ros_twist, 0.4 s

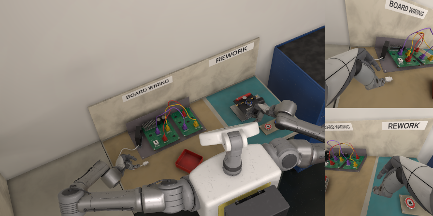R 443 -351 151, 7 57 -82, 99 -13 0, 15, tips 15 28 134, 16 72 136, 7 47 80, -11 43 71. L 535 272 55, 4 -71 -71, -100 -7 0, 15, tips 15 -29 134, 16 -73 135, 7 -47 80, -11 -43 71. Base. Camera -529 407 1690, 62 -19 -76, -39 -91 -10

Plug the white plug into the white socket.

right_twist: {linear: {x: 0.000, y: 0.000, z: 0.000}, angular: {x: 0.00, y: 0.00, z: 0.00}}
right_gripper: {position: 0.015}
right_thumb: {thumb_x: 0.000, thumb_y: 0.000, thumb_z: 0.000}
right_index: {index_x: 0.000, index_y: 0.000, index_z: 0.000}
right_middle: {middle_x: 0.000, middle_y: 0.000, middle_z: 0.000}
right_ring: {ring_x: 0.000, ring_y: 0.000, ring_z: 0.000}
left_twist: {linear: {x: -0.003, y: 0.005, z: -0.010}, angular: {x: 0.00, y: 0.00, z: 0.00}}
left_gripper: {position: 0.015}
left_thumb: {thumb_x: 0.000, thumb_y: 0.000, thumb_z: 0.000}
left_index: {index_x: 0.000, index_y: 0.000, index_z: 0.000}
left_middle: {middle_x: 0.000, middle_y: 0.000, middle_z: 0.000}
left_ring: {ring_x: 0.000, ring_y: 0.000, ring_z: 0.000}
cmd_vel: {linear: {x: 0.000, y: 0.000}, angular: {z: 0.000}}
